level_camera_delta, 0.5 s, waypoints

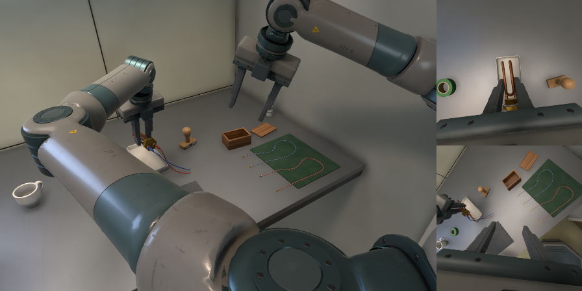R 66 341 646, -22 93 28, 89 31 -33, 70. L -257 526 797, -17 96 22, 79 0 62, 27. Camera 609, -1 57 82, 100 2 0

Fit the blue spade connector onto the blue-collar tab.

R500500500 L494528506503506504473
